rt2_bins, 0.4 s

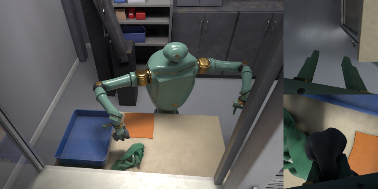R 366 -486 140, -1 1 -100, -99 -12 1, 19. L 424 393 142, 1 0 -100, -60 -80 0, 44. Base. Camera 1244 -518 1334, -71 16 -68, 26 96 -4

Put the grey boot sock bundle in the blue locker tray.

0 135 54 126 127 128 79 220 128 128 128 128 128 128 153 128 128 128
